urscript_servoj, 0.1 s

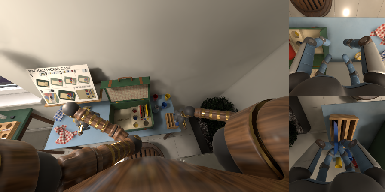R joints 86 71 -143 120 30 -56 21, 395 -378 145, 18 0 -98, 74 66 13, 7, tips 0 -13 178, 14 1 178, 1 13 178, -11 -1 178. L joints 107 -31 -64 133 -31 -115 -105, 389 375 298, 0 0 -100, -71 71 0, 65, tips 0 42 179, 42 0 179, 0 -42 179, -42 0 179. Torso joints 632. Base. Camera 103 -12 1083, 53 -7 -84, -13 -99 0
servoj([1.5061, 1.2399, -2.4930, 2.0997, 0.5286, -0.9761, 0.3657]) # right
rq_move(246) # right
set_thumb([0.000, -0.013, 0.178]) # right
set_index([0.014, 0.001, 0.178]) # right
set_middle([0.001, 0.013, 0.178]) # right
set_ring([-0.011, -0.001, 0.178]) # right
servoj([1.8617, -0.5334, -1.1171, 2.3300, -0.5324, -2.0137, -1.8372]) # left
rq_move(170) # left
set_thumb([0.000, 0.042, 0.179]) # left
set_index([0.042, 0.000, 0.179]) # left
set_middle([0.000, -0.042, 0.179]) # left
set_ring([-0.042, 0.000, 0.179]) # left
set_torso([0.632])
set_base([0.000, 0.000, 0.0000])

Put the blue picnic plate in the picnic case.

servoj([1.5062, 1.2461, -2.4885, 2.1117, 0.5315, -0.9855, 0.3687]) # right
rq_move(255) # right
set_thumb([0.000, -0.006, 0.175]) # right
set_index([0.004, 0.000, 0.173]) # right
set_middle([-0.001, 0.002, 0.172]) # right
set_ring([-0.001, 0.000, 0.172]) # right
set_middle([0.000, -0.043, 0.179]) # left
set_ring([-0.043, 0.000, 0.179]) # left
set_base([0.000, 0.000, -0.0001])
